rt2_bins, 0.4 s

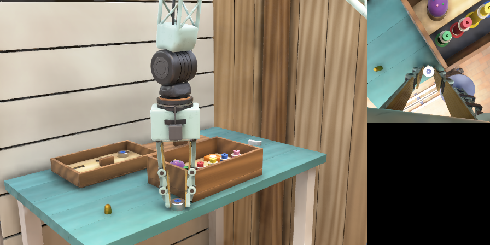R 471 -414 33, 0 0 -100, -100 -1 0, 38. Base. Camera 442 604 484, 1 -97 -24, -100 0 -2

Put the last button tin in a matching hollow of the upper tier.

0 128 128 153 128 128 129 214 128 128 128
